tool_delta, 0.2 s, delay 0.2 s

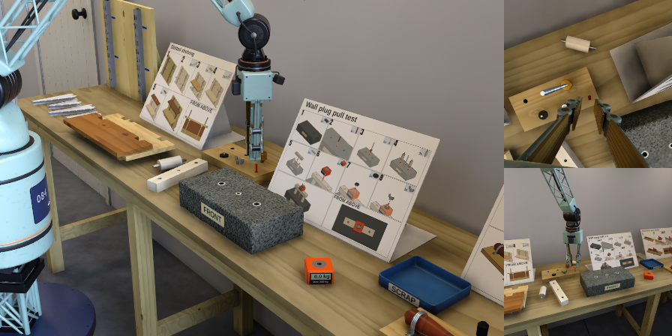R 8 670 1699, 0 100 0, 18 0 -98, 32. Base. Camera 766, 0 39 92, 100 -1 0

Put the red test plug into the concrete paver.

R501499518500501500500 B500500500
